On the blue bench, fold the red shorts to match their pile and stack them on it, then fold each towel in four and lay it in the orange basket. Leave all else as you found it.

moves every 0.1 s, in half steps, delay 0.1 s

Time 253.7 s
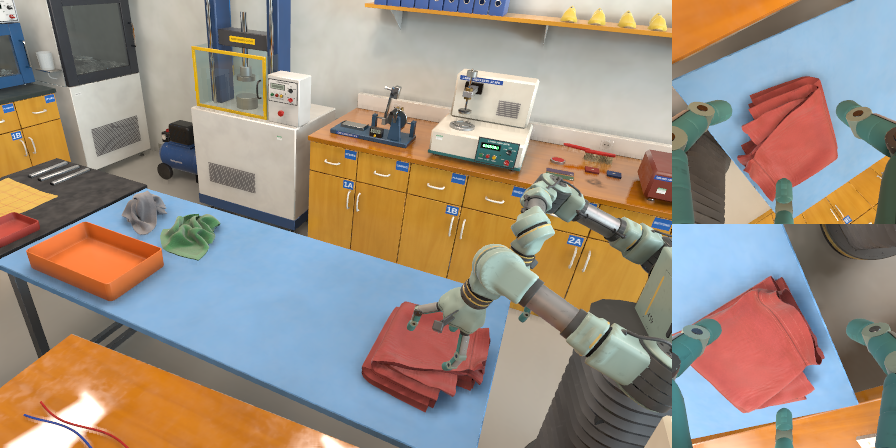C530 R616691483487599502512503401122t500431647i560534647m440535647e661635543 L566671433474594523409468526103t500559646i551470647m448470647e637635380

R490556463496506487500
R493558466496506487500m499500500
R498560475496506487500
R503560482498506488500
R509560489
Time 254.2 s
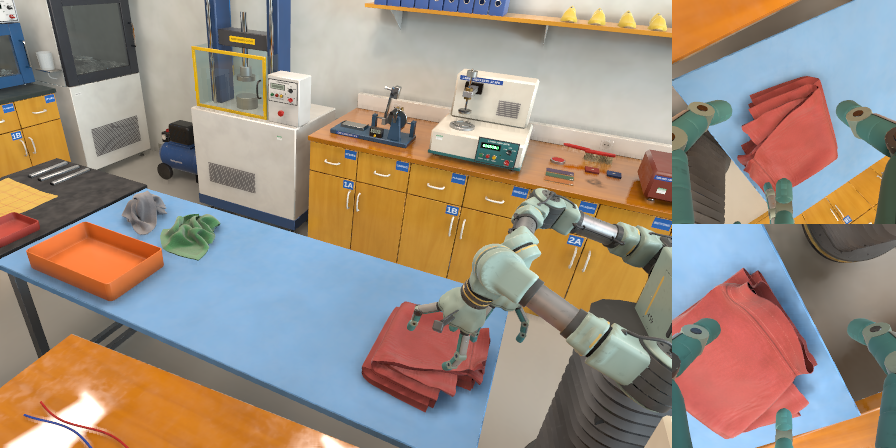C530 R614702476497600500508501400124t500430647i560535647m440535647e656643535 L566671433474594523409468526103t500559646i551470647m448470647e637635380

R512560492
R515560495499500498500
R517556494
R517552494
R515544495
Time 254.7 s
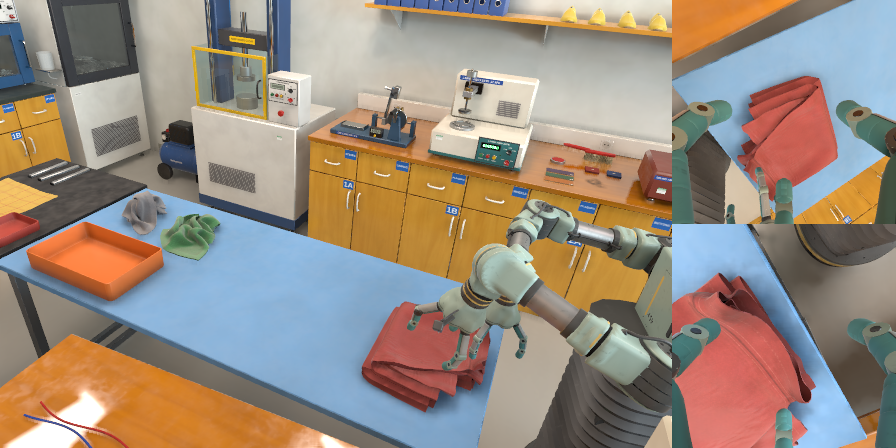C530 R616714474500600500507500400124t500430647i560535647m440535647e653651534 L566671433474594523409468526103t500559646i551470647m448470647e637635380

R515536495
R513528496
R512524498
R510518499
R508510499
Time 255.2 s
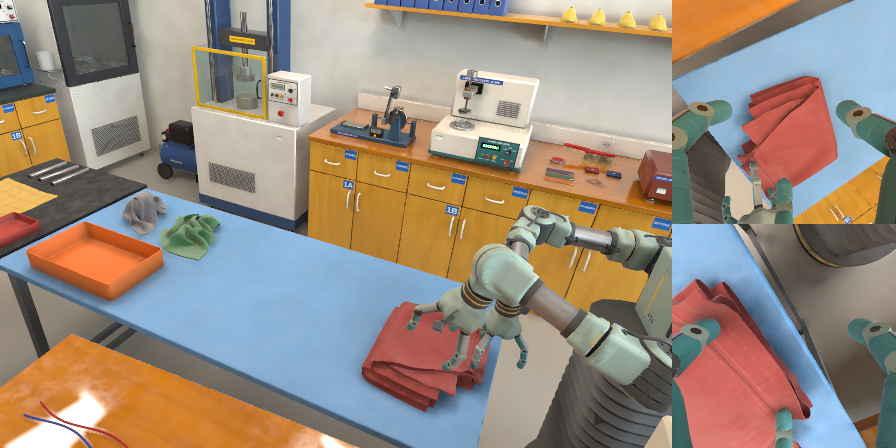C530 R619721473500600500507500400124t500430647i560535647m439535647e653656534 L566671433474594523409468526103t500559646i551470647m448470647e637635380

hold
R504502501t500499500
hold
Rm500501499
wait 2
R503502501
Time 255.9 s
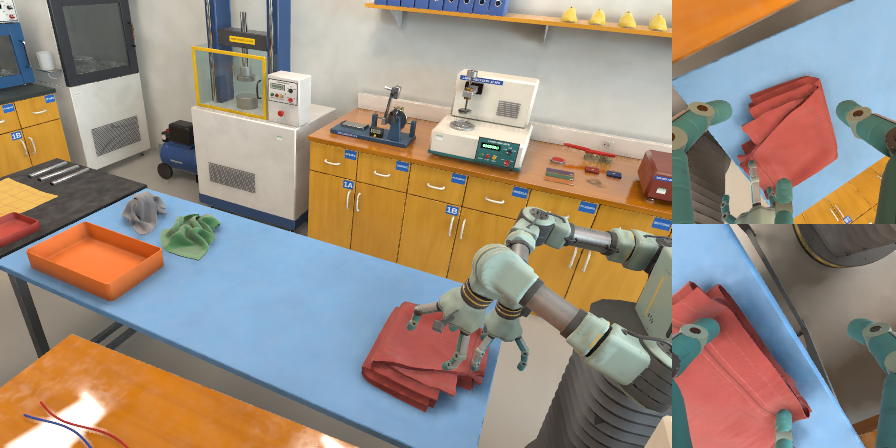C530 R619723473500600500507500400125t500429647i560535647m439535646e653657535 L566671433474594523409468526103t500559646i551470647m448470647e637635380

R503506501
R503510501
R503510501t500501500
R503512501m501500501
R503496501
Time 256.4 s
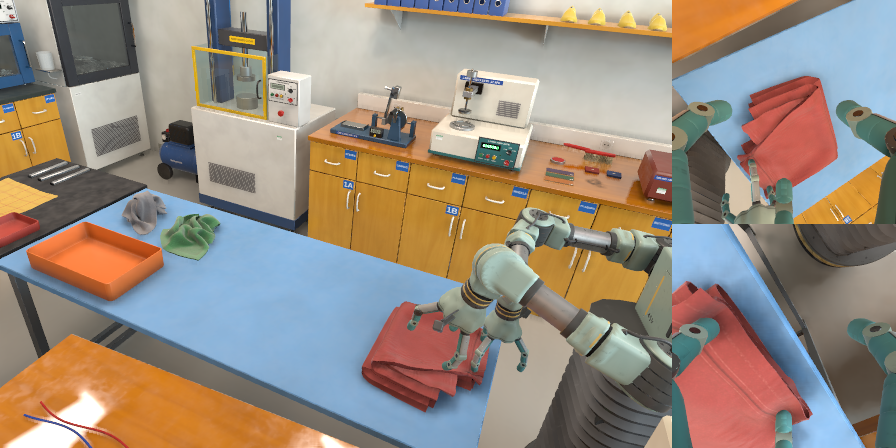C530 R619724473499600500506500400125t500429646i560535647m439535646e652658535 L566671433474594523409468526103t500559646i551470647m448470647e637635380

R503496501
hold
hold
Rm501500500
hold
R503492501
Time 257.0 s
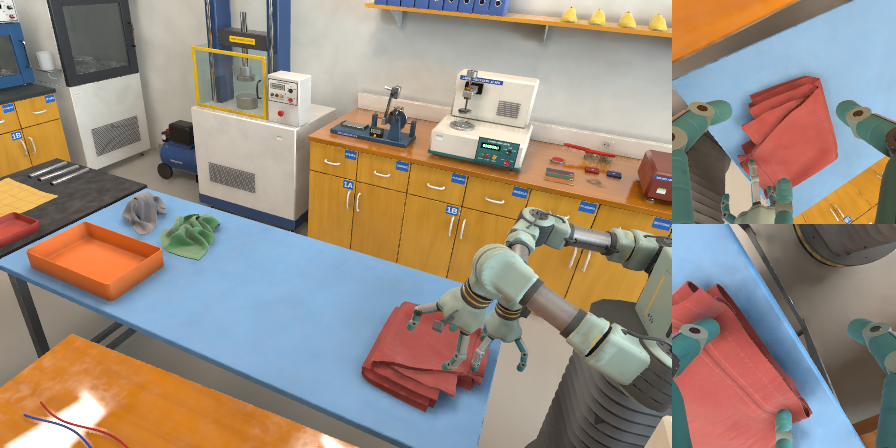C530 R619723473499600500506500400124t500430646i560535647m439535647e653657535 L566671433474594523409468526103t500559646i551470647m448470647e637635380

R504466501
R504436501
R505406503
R506390506501498504500
R507382516501496510500
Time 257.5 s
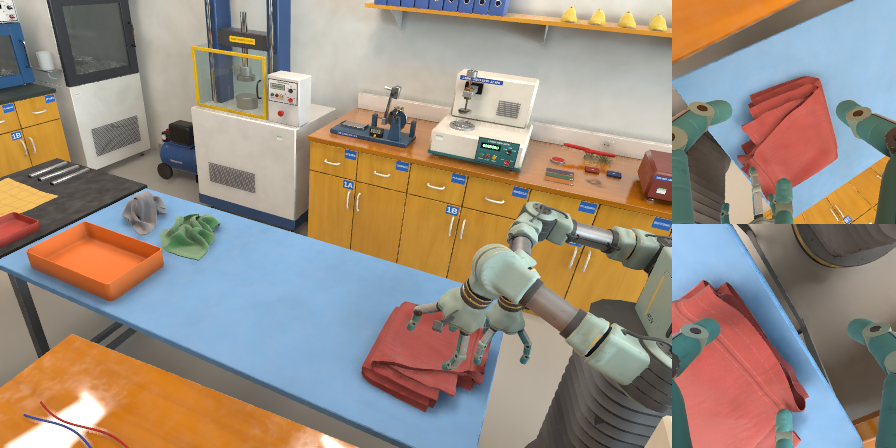C530 R619714473500600500507500400124t500430647i560535647m440535647e653653535 L566671433474594523409468526103t500559646i551470647m448470647e637635380

R509380529502494514500
R512380549502492518500
R515382565504492518500
R516388581502492518500
R517398591504492518500
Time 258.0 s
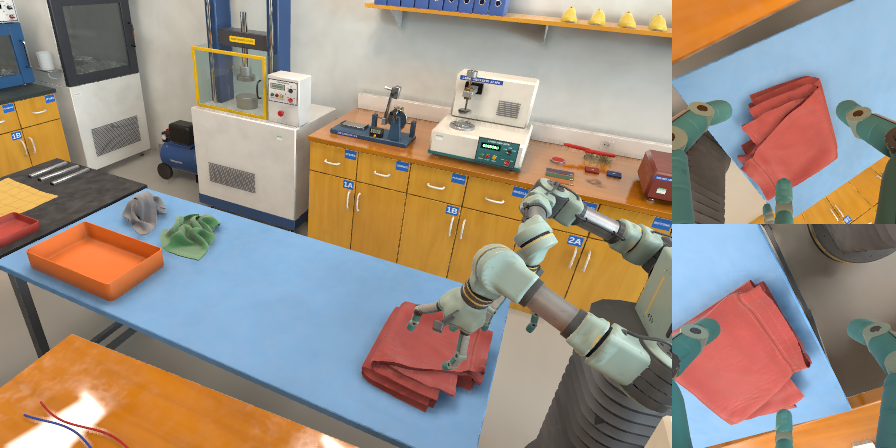C530 R620692480490599501511502401124t500430647i560535647m440535647e659637540 L566671433474594523409468526103t500559646i551470647m448470647e637635380

R518410595503492516500
R516426587502494514500
R514448563501496510500
hold
hold
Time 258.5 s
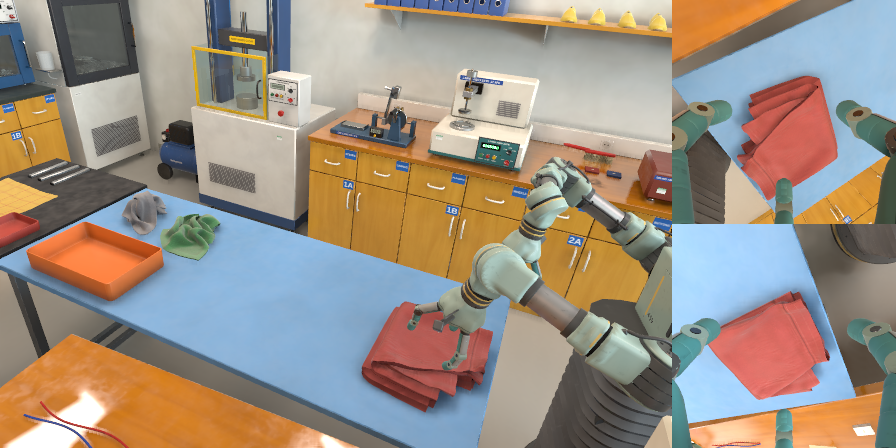C530 R623677496480598502515505401124t500430647i560535647m440535647e669627555 L566671433474594523409468526103t500559646i551470647m448470647e637635380

hold
hold
R503498501
B500499501
B499494505
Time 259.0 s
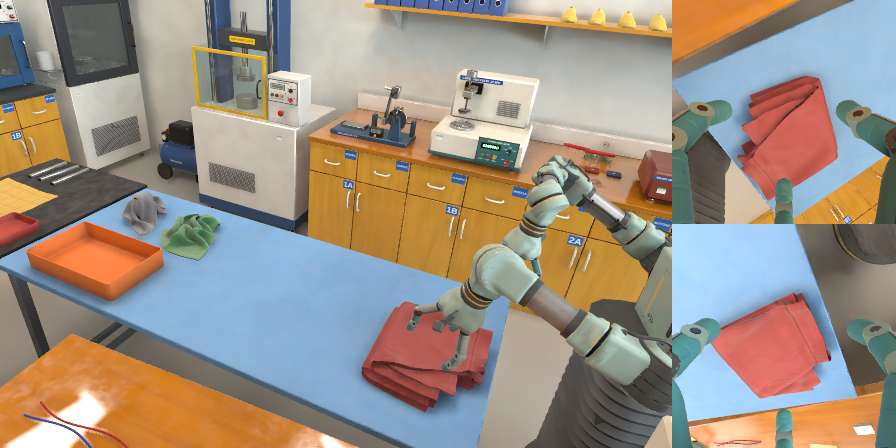C530 R623676497480598502515505401124t500430647i560535647m440535647e670626556 L566671433474594523409468526103t500559646i551470647m448470647e637635380

B496484513
B494472523
B492461533
B491452541
B489443547
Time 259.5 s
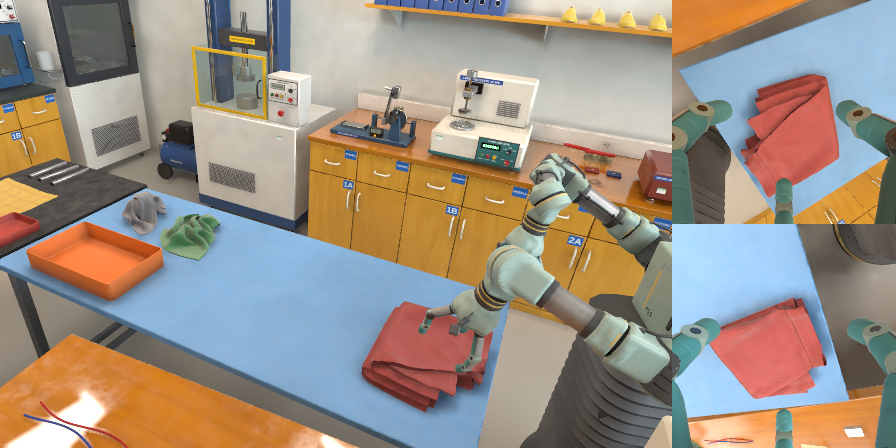C530 R626676499480598501522505403124t500430647i560535647m440535647e670626561 L574671432472594521407468519103t500559646i551470647m448470647e646635383

B488437553
B488432557
B488429560
B487427561
B487428560
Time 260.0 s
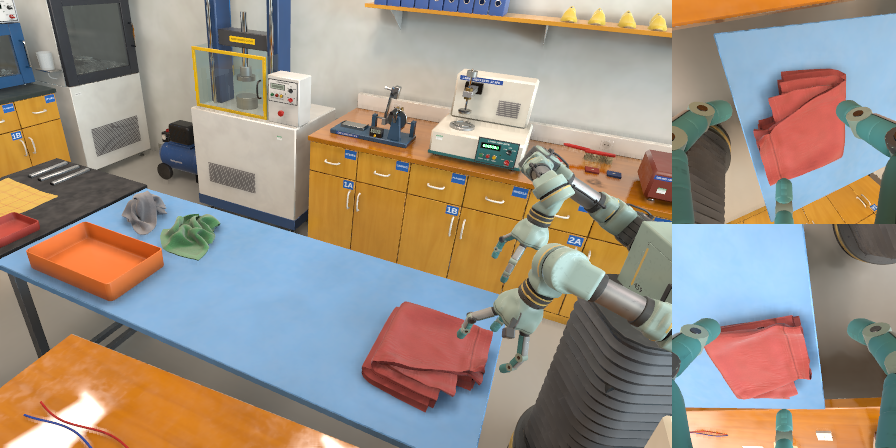C530 R633676508480598497540505408124t500430647i560535647m440535647e664626576 L594671432469594516405468501103t500559646i551470647m448470647e673635397

B488432558
B489437554
B489443548
B490451541
B492460533
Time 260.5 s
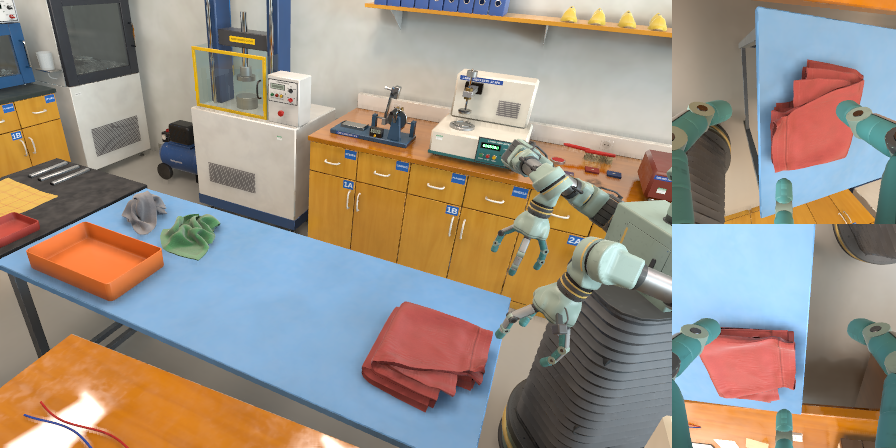C530 R637676518481598493556505417124t500430647i560535647m440535647e655626591 L614671436467594510407468484103t500559646i551470647m448470647e699635417

B494471525
B496482515
B499492507
B501492506
B502485513
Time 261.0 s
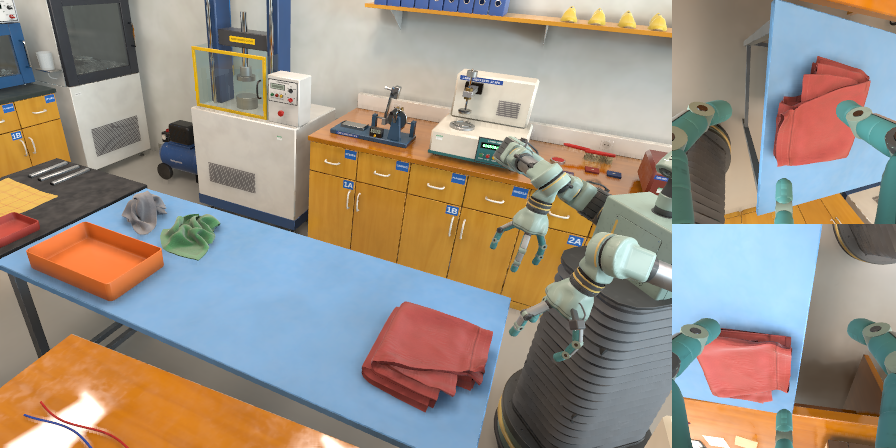C530 R639676522481598492561505421124t500430647i560535647m440535647e651626596 L621671438466594507408468478103t500559646i551470647m448470647e708635426

B504472523
B505461531
B507451538
B508443545
B510436551
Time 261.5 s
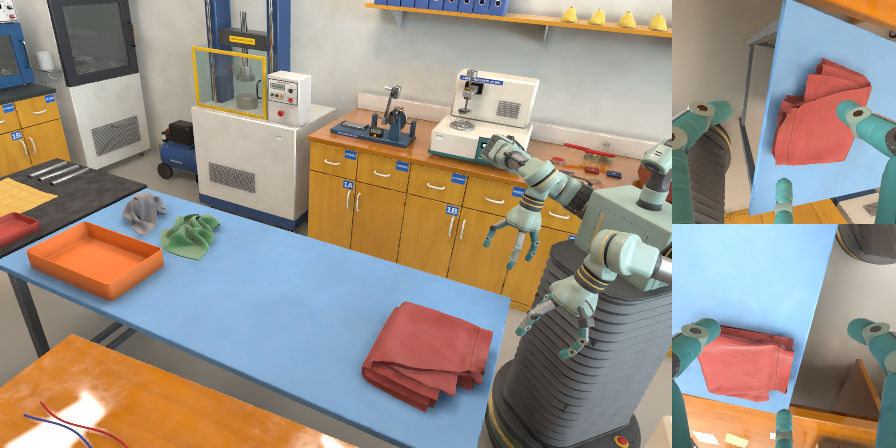C530 R635676526482598490569505427124t500430647i560535647m440535647e642626602 L625671442465594504410468469103t500559646i551470647m448470647e712635436

B511432556
B512429558
R501498502 B513427559
B512427558
B512430557
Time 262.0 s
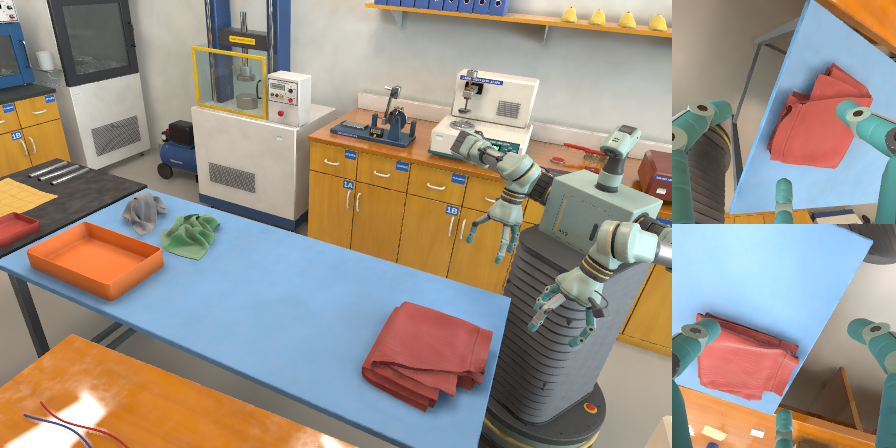C530 R625676533484598487581505442124t500430647i560535647m440535647e618626608 L632671448465594497418468452103t500559646i551470647m448470647e718635460

B511434554
B510439549
B508446543
B507454537
B505464529
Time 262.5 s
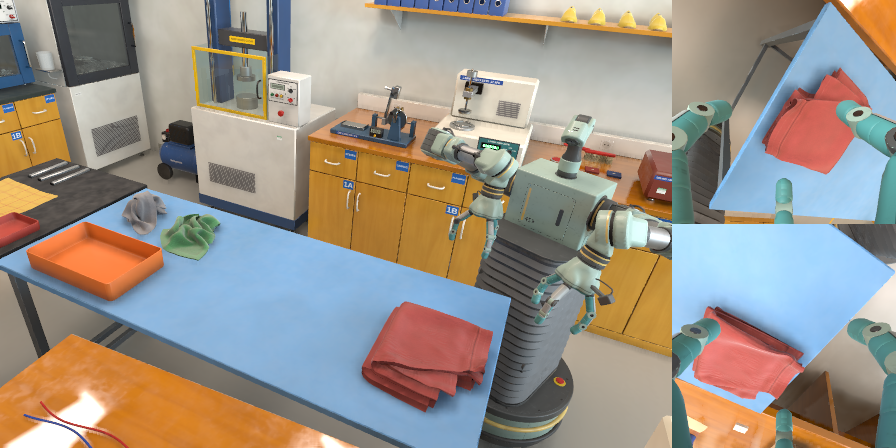C530 R614676539487598484590505457124t500430647i560535647m440535647e594626611 L636671456466594491428468439103t500559646i551470647m448470647e720635483

B503475521
B502486511
B502493506
B503490506
B505480512
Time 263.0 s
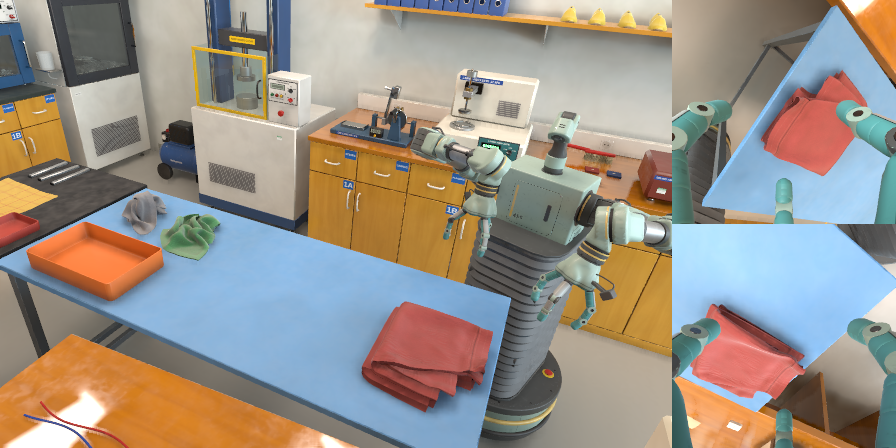C530 R612676540488598483592505462124t500430647i560535647m440535647e585626611 L637671458467594489431468435103t500559646i551470647m448470647e719635492

B508466519
B511455526
B514446531
B517439535
B519434538
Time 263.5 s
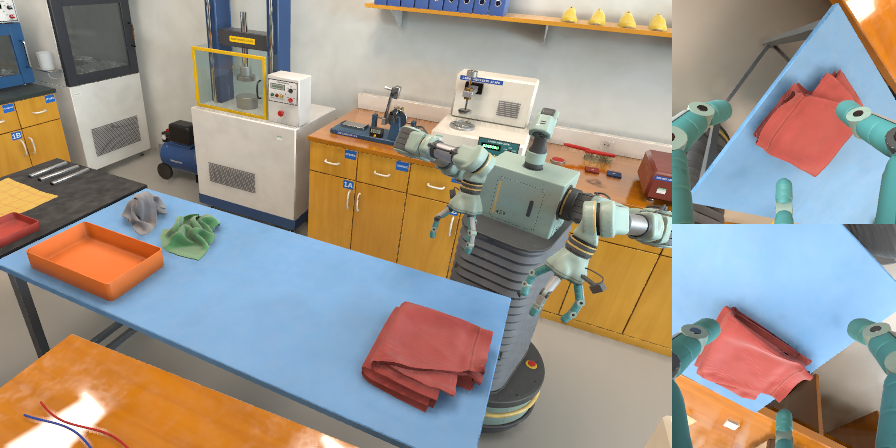C530 R600676543489598482595505469124t500430647i560535647m440535647e571626612 L632671464468594487436468430103t500559646i551470647m448470647e712635502

B520431541
B519431542
B519432540
B518435538
B517440535
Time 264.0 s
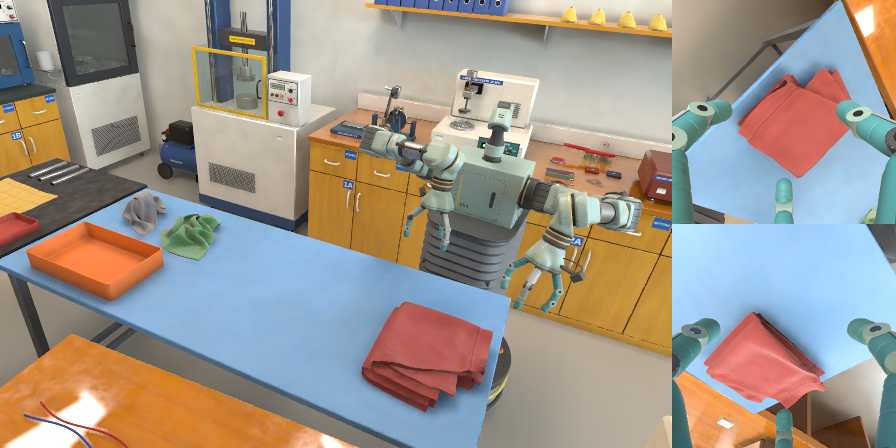C530 R581676545492598481598505483124t500430647i560535647m440535647e543626609 L624671472470594483447468421103t500559646i551470647m448470647e698635520

B514448531
B512457525
B508468519
B505479512
B502491506
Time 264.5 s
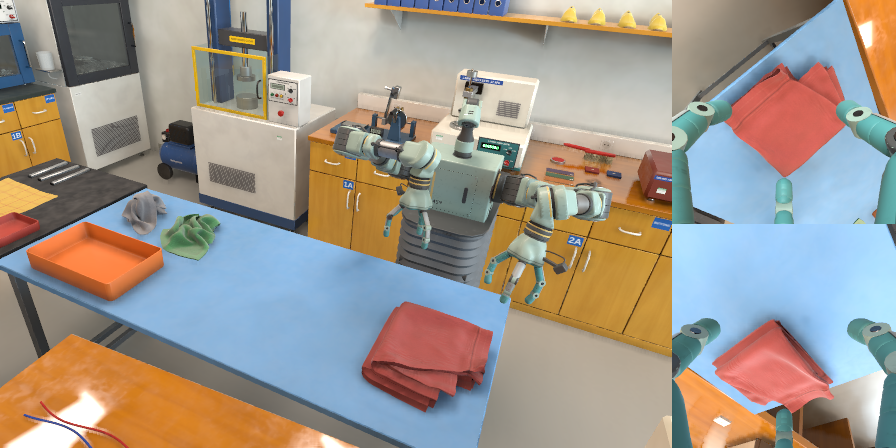C530 R567676546494598481600505492124t500430647i560535647m440535647e522626606 L617671476472594480454468417103t500559646i551470647m448470647e686635533

B501495501
B500493500
B500486500
B501479500
B501472500
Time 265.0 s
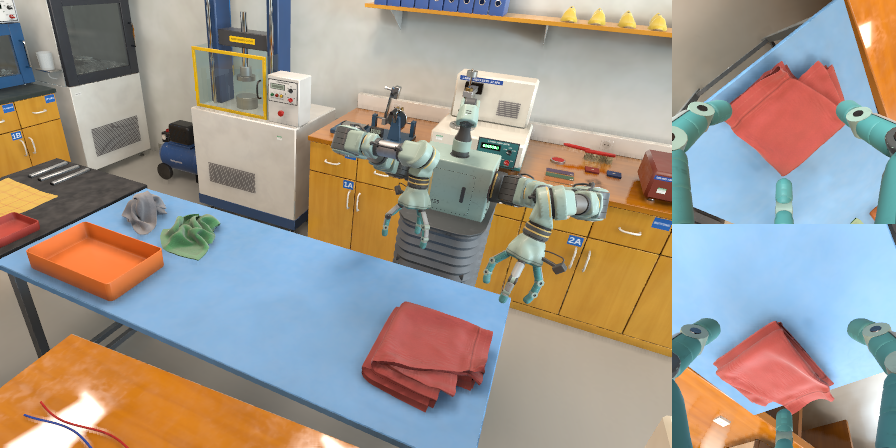C530 R565676547493598481600506493124t500430647i560535647m440535647e518626606 L615671477471594480455468417103t500559646i551470647m448470647e683635535

B502466500
B501460500
B502455500
B502450501
B502446501
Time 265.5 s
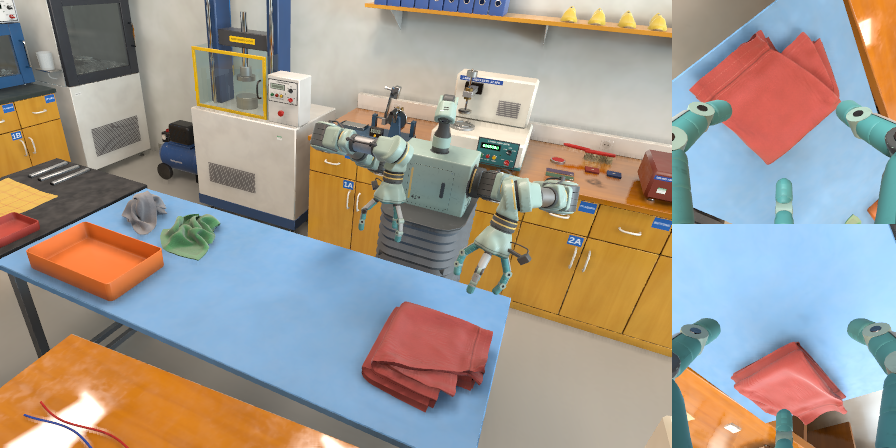C530 R547676555493598481600505493124t500430647i560535647m440535647e502626613 L597671485472594480455468417103t500559646i551470647m448470647e666635542

B502441500
B502437500
B503432500
B502429500
B503426500
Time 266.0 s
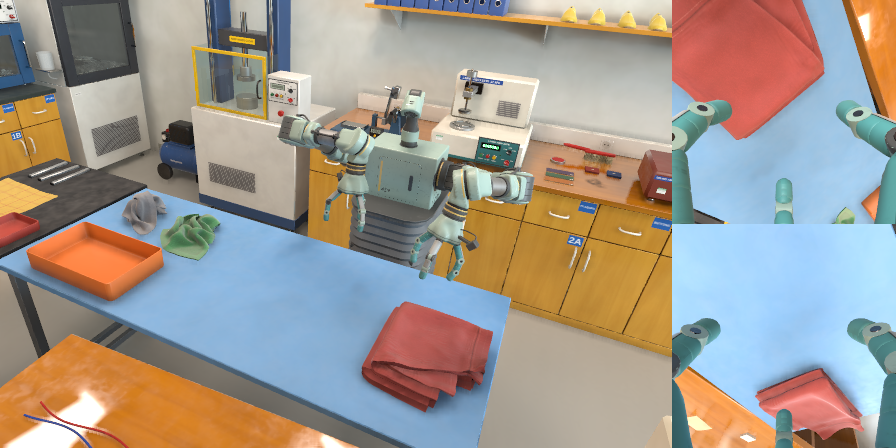C530 R519676567493598481600505493124t500430647i560535647m440535647e475626625 L569671498472594480455468417103t500559646i551470647m448470647e639635554

B503424500
B503422501
B503421501
B503420501
B503419500
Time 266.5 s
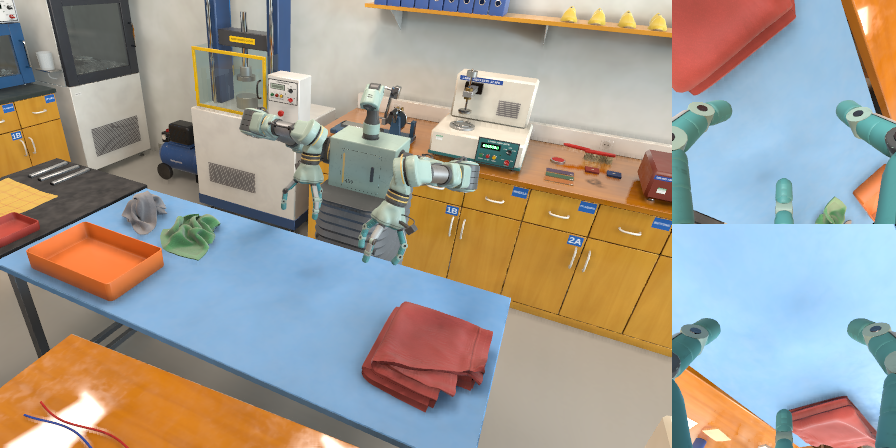C530 R484676583494598481600505493124t500430647i560535647m440535647e440626641 L534671514472594480455468416103t500559646i551470647m448470647e605635570

B503419500
B503420500
B503421500
B503422500
B503424500
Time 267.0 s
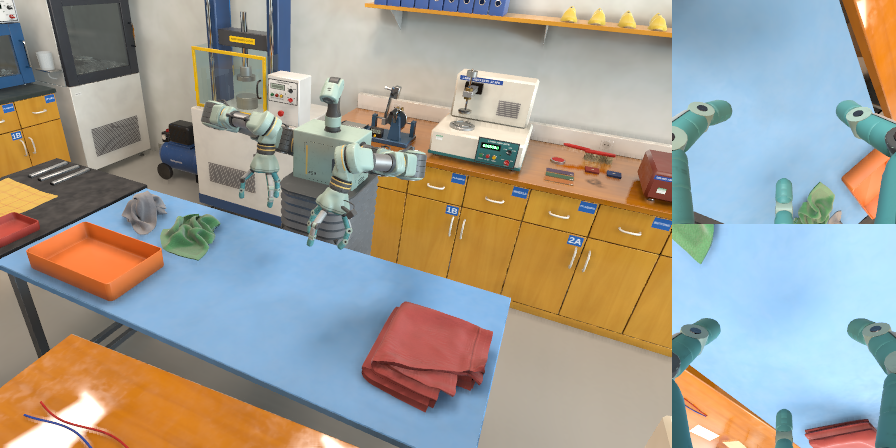C530 R447676599494598481600505493124t500430647i560535647m440535647e404626657 L498671530472594480455468417103t500559646i551470647m448470647e568635586

B503427501
B502431501
B502434501
B502438500
B502442500
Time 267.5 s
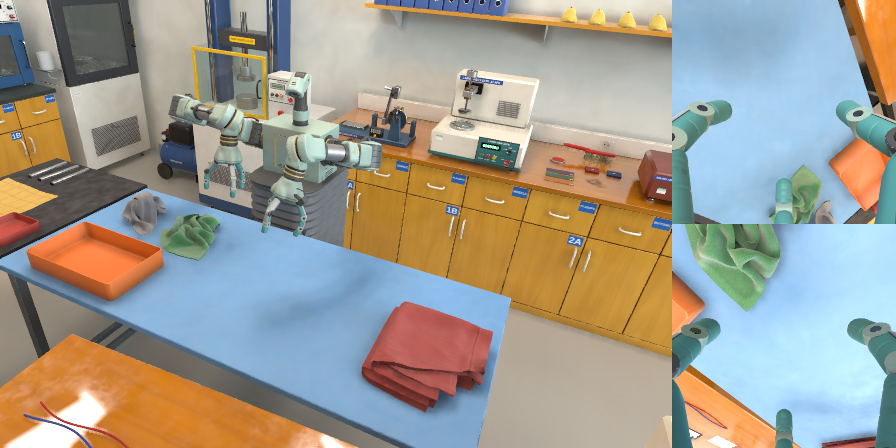C530 R415676613494598481600505493124t500430647i560535647m440535647e371626671 L466671544472594480455468416103t500559646i551470647m448470647e536635601

B502447500
B502451500
B502457500
B501463500
B501469500
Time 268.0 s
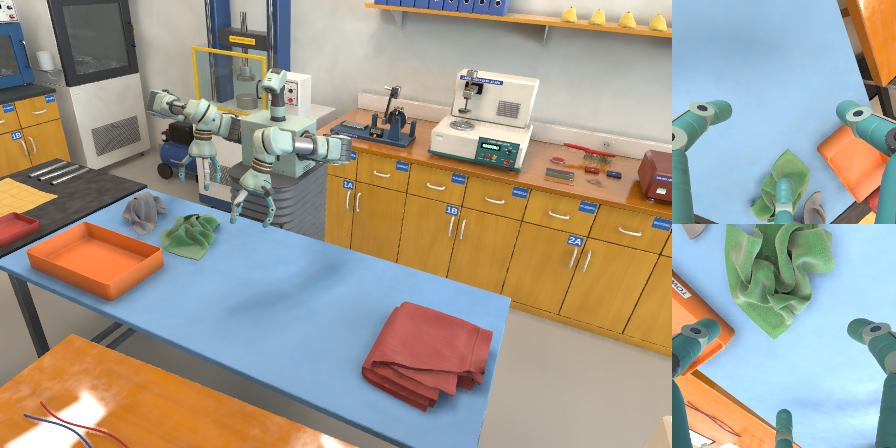C530 R392676623494598480600505493124t500430647i560535647m440535647e347626681 L443671554472594479455468416103t500559646i551470647m448470647e512635611

B501474500
B501481500
B501487500
hold
hold
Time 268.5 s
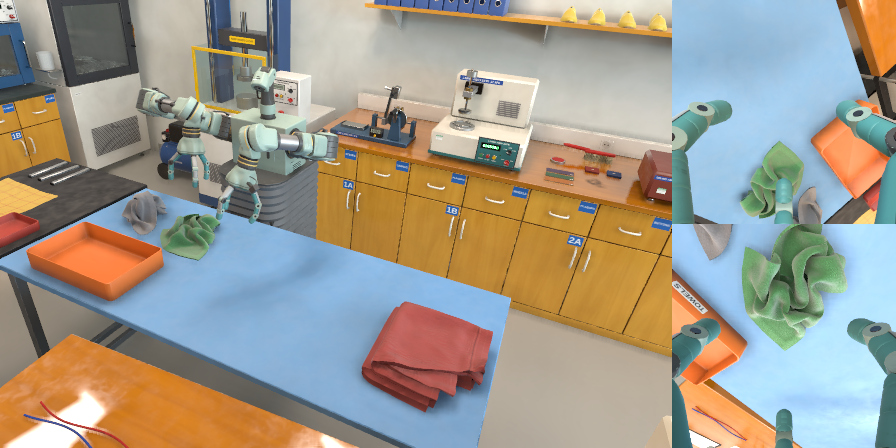C530 R383676627494598480600505493124t500430647i560535647m440535647e336626686 L433671558472594479455468416103t500559646i551470647m448470647e501635616

hold
hold
hold
hold
R489504506500498500500t500501500i499499500m501499500 L489504512501502497500t500499500i499501500m501501500
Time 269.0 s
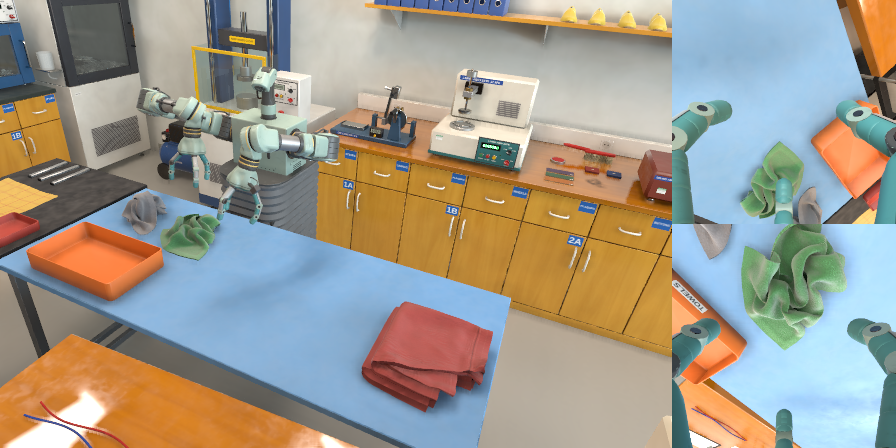C530 R384676627494598481600505493124t500430647i560535647m440535647e336626686 L434671558472594480455468416103t500559646i551470647m448470647e501635616

R485510505502494499500t500505501i494496501m506496501 L483512518503502495500t500497500i497502500m503502500
R479516507504490499500t500517502i478487502m522487502 L475520525503504495500t500491500i491505500m509505500
R473518509506488498500t500504500i496498500m504498500 L469522527504504492500t500497500i498501500m502501500
R469520508506488500500i501500499m500500499 L464524531504504492500t500495500i493504500m507504500
R469522508506488500500t500495498i504502498m496502498 L462526533506506492500t500486499i481511497m519511497
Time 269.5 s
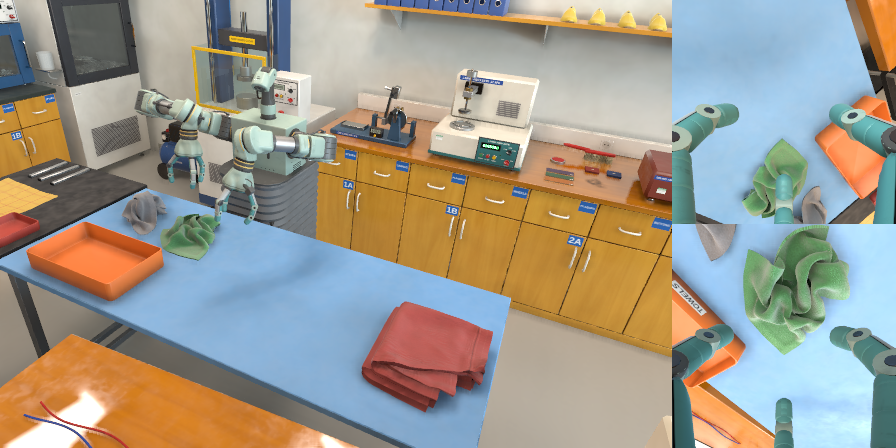C530 R380679628495598482600505498100t500440648i549528648m451528648e334627687 L430674561474595482453471417091t500554646i546473647m454473647e499636616

R467524509504488501500t500500499 L461528536506506492500t500499500i499501500m502501500
R467524509504486499500t500505500i497498500m504498500 L461530536505506490500t500499500i502499500m499499500
R465524509506486498500t500508500i494497500m506497500 L457532537505506490500i507496501m493496501
R463526510506484500500t500516500i484491499m517491499 L456532540505506490500t500497500i500499500m499500500
R461528511506486500500t500502500i498499500m502499500 L456534540505506490500i498501500m501501500
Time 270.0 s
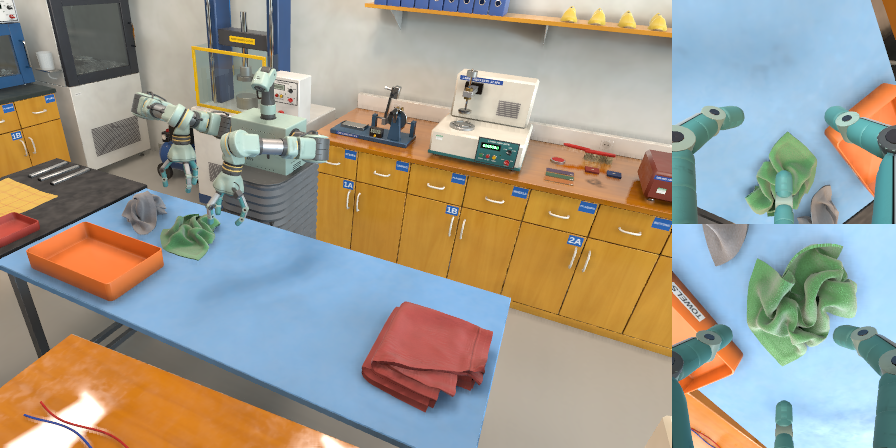C530 R374684629497599486600504507096t500443647i548527647m452528647e329631689 L423680567480597486448477418081t500549646i542476647m458476647e493636615

R463528510506484500500t500504500i497498500m503498500 L454534540505506490500t500496500i496502500m504502500
R463528510506484500500t500499500i493496499m506496499 L456534540505506490500t500496499i494504499m506503499
R463526510506484500500t500511499i479488496m521488496 L454534540505508490500t500486498i482510496m518510496
R463528510508484499500t500503500i497499500m503498500 L456536540505508490500t500498500i497502500m503501500
R463528508508484499500t500505500i501501501m499500501 L454536540505508490500t500488498i486508497m514508497
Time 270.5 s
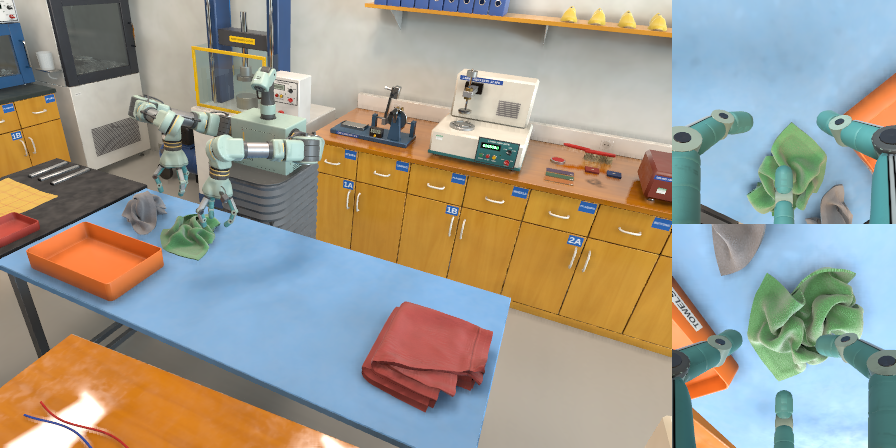C530 R367690630498599490598504518064t500453646i531518645m469518645e325634692 L414687575486599490443484419057t500538645i530482645m469482645e485638614

R463528508506484500500t500505500 L456534540505506490500t500501501i504498502m496498502
R463528508506484500500t500505500i499499501m501500501 L456534540506506492500t500498501i501499501m499500501
R465526509506486500500t500505500m502499500 L458532539506506492500
R465524509506486500500t500505500i496497500m504498500 L460532538506506492500t500498501i500500501m501500501
R467524509506486500500t500505500i496498500m504498500 L461530536505506490500t500494499i491505498m509505498
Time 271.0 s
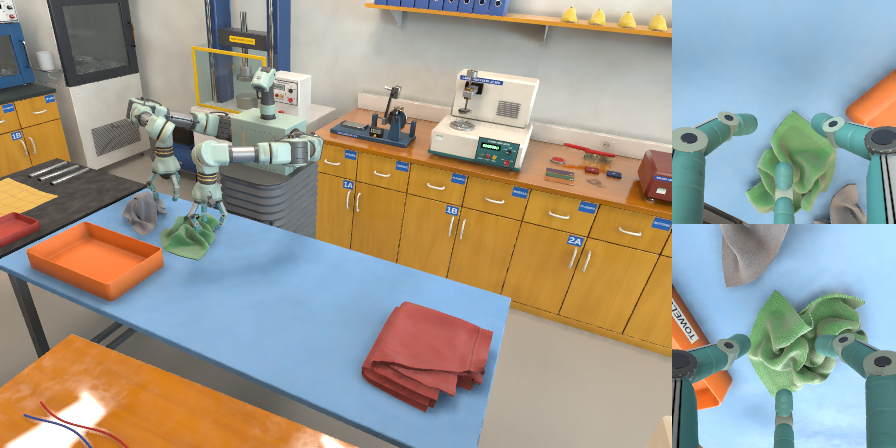C530 R360695632499600495596502528064t500459646i534519647m466520647e322637694 L406695582492600495439491422055t500536646i531482646m469482646e476640614

R469524508506486498500t500505500i495497500m504498500 L461530534505506490500t500497500i498502500m502501500
R471522507506488498500t500505500i496498500m504498500 L464528533506506492500t500494498i493504498m507504498
R473520507504488499500t500505500i495497500m504497500 L466528532506506492500t500486496i485509494m515509494
R475518508504488501500t500505500m504498500 L469526529504504492500t500498500i497502500m503502500
R477516507504490501500t500503499i496498499m504498499 L473522526504504494500t500491498i489507496m511506496
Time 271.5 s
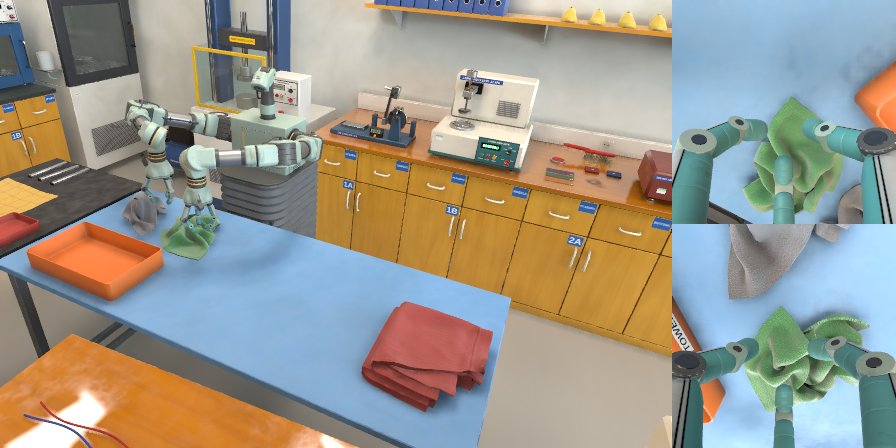C530 R353700633501600498593500537049t500467646i528516647m472516646e319640696 L398701588498600499435497424028t500524644i518489643m482489643e467642615

R485512505t500513496i483491493m516491494 L481514519t500507503i509495504m491495504
Rt500504499i494497498m505497498
R499502503500498500500t500510497i488493495m512493495
Rt500494503i509505504m492504504 L501498504
hold
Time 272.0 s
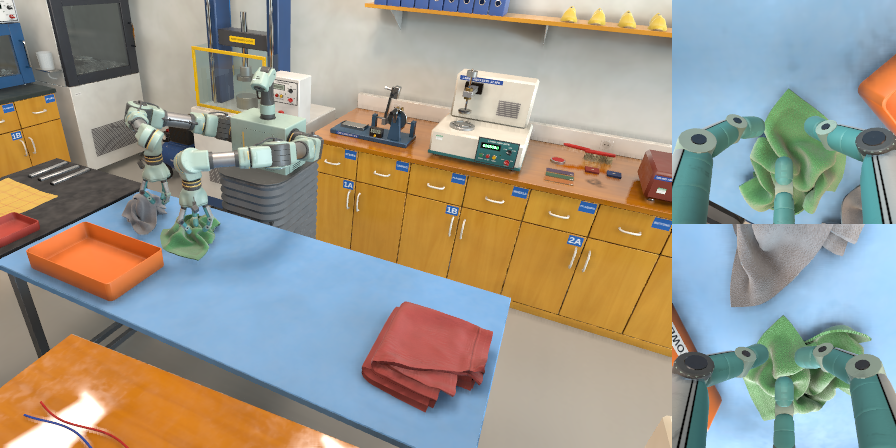C530 R351703634500600500592500540024t500477644i515509643m484510642e318641696 L395704591500600500434500425042t500530647i525486646m475486646e462644616

Rm490505504
hold
Rt500499500i502501500
R504496501 L504498501
L506498500
hold
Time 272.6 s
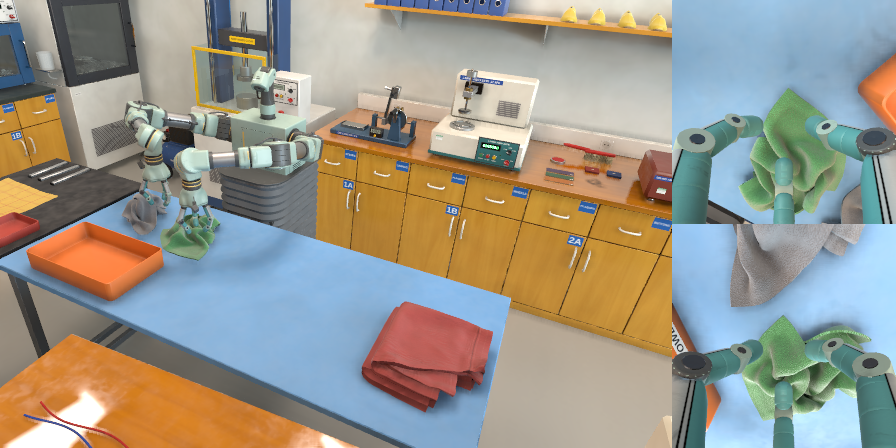C530 R351703634500600500591500540045t500470647i526515647m474515647e318641697 L395704591500600500434500425044t500530647i526485647m474485647e462644616

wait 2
L503498501
hold
R503498501
R504504499 L499506504
R506518492500498500500 L491518511
R508532487500496500500t500501500i499500500m501500500 L485532518t500499500
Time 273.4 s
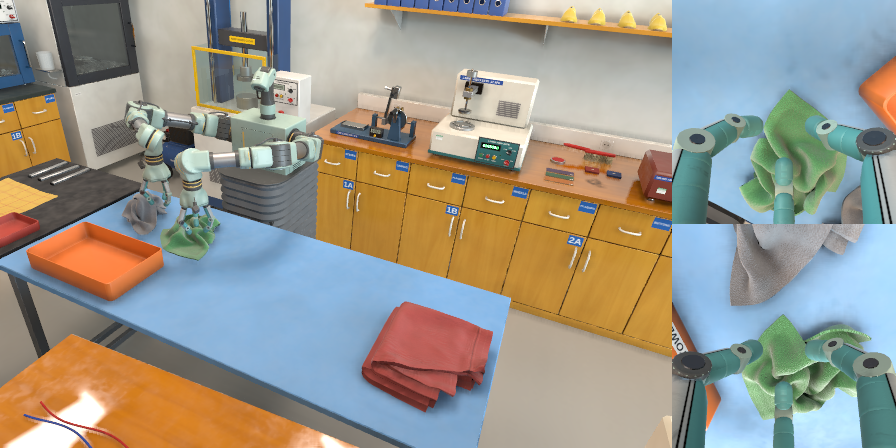C530 R351703633500600500591500540045t500470647i526515647m474515647e318641696 L395704590500600500434500425044t500530647i526485647m474485647e462644615

R511546482500492500500 L480542521499500498500
R513552481501492502500i499499500 L480550521i499500500m501500500
R513558483501490502500 L480556521
R512560486501492502500 L483560518
R511564490500492500500 L486562515
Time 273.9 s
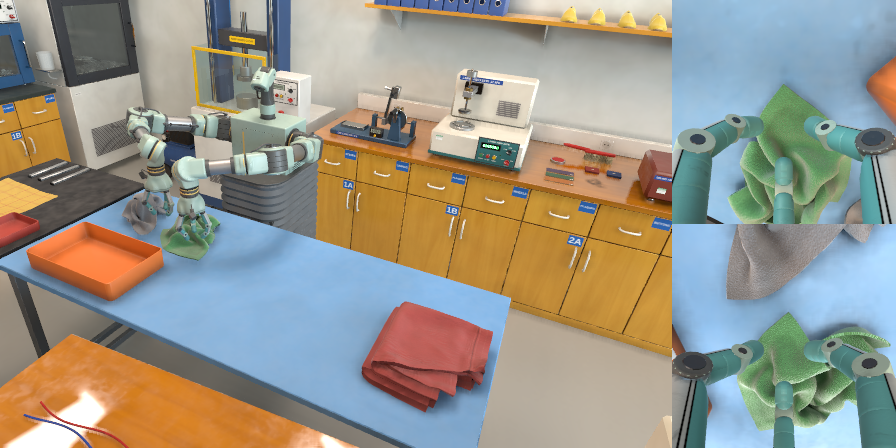C530 R353712630500600500589500545043t500471647i525515647m474515647e320646692 L391713594501600500434501425043t500529647i525485647m475485647e459649615

R512562492500492500500 L493564511
R511562494 L496562508
R509558495 L499558504
R508554498 L501554504
R506542500 L503542501
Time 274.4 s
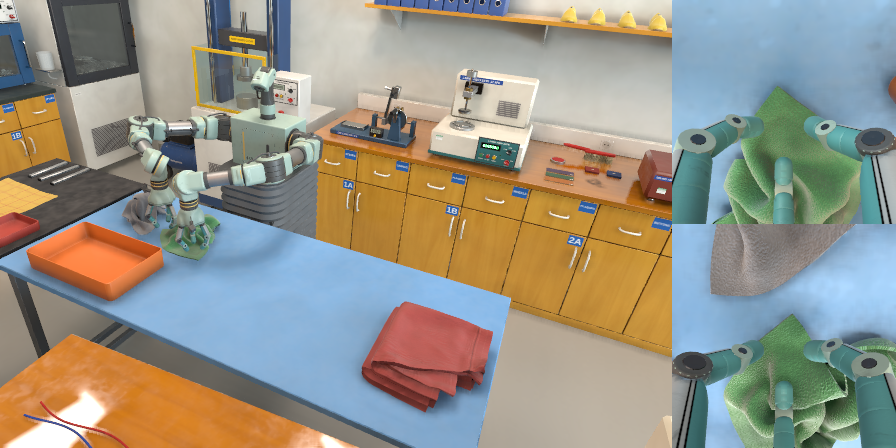C530 R355725628500600501588500548043t500471647i525514647m475515647e321654689 L390726595501600500434501425042t500529647i525485647m475485647e457657614

hold
L503510501
hold
hold
hold
hold
